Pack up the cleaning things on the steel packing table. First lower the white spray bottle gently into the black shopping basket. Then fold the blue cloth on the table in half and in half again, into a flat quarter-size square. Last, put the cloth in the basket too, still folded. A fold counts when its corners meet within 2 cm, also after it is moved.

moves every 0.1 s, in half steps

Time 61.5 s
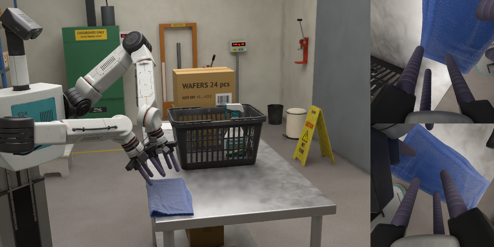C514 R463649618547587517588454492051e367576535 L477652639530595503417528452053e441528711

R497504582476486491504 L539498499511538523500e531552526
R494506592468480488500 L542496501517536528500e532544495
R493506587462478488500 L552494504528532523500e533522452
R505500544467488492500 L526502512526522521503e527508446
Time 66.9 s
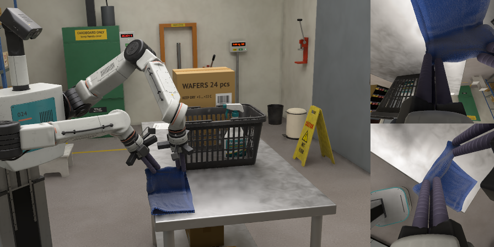C514 R464638611548582530587452493010e360577527 L488639614507595529401509494009e446533676

hold
hold
hold
R495502492504498501500 L503498493505500498500
R496506482510498502500 L504502484509498499500
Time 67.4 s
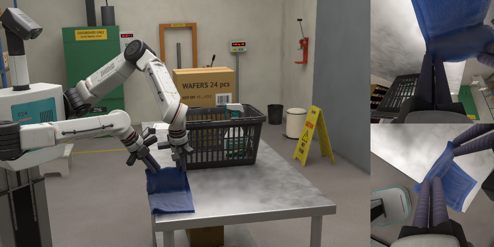C514 R464638611548582530587452493010e359578527 L488639613507595531401509494009e446534673

R500512466518498503500 L504510472517496500500
R502516456523496502500 L506516462523496500500
R501520447526496503500 L507518453528496500500
R501520447528496504500 L507518453528496500500
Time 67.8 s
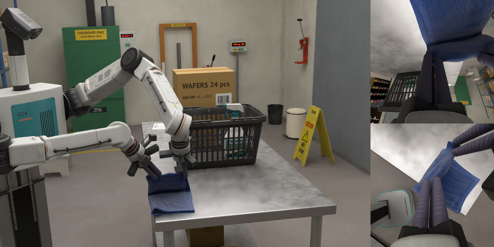C514 R465641602546577544588455487010e353588521 L490643605504589545401509492009e444542654

R500524453526496503500 L505518457525498501500
R501526458523496502500 L506520462523500500500
R501526464521498501500 L506524468522500499500
R499528468518498503500 L506526472519500501500
